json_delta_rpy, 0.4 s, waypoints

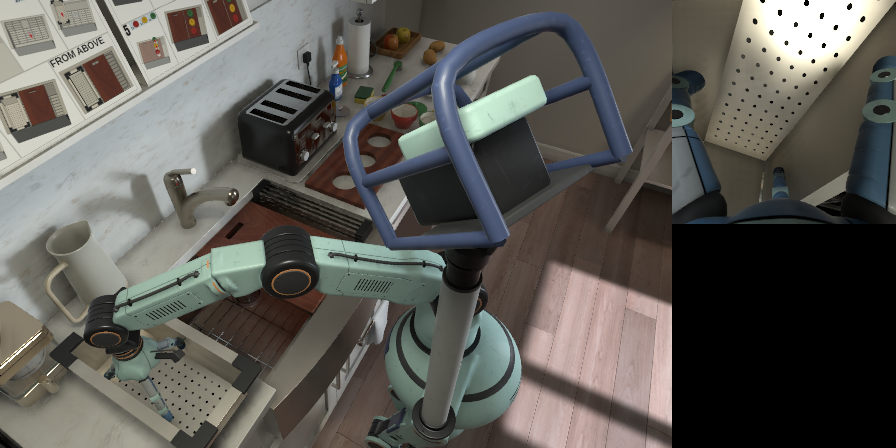R 511 434 343, -1 -1 -100, 2 100 -1, 142, tips 0 -92 137, 92 44 136, -92 43 137. Base. Camera -62 602 1299, 34 -60 -73, -88 -48 -1

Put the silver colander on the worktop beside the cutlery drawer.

{"arm": {"position": {"x": -1.7, "y": 8.6, "z": -16.5}, "rotation": {"roll": 0.1, "pitch": -0.3, "yaw": 0.2}, "thumb": {"thumb_x": 0.0, "thumb_y": -41.1, "thumb_z": -41.1}, "index": {"index_x": 3.0, "index_y": 33.0, "index_z": -27.0}, "middle": {"middle_x": -4.0, "middle_y": 33.5, "middle_z": -27.0}}}
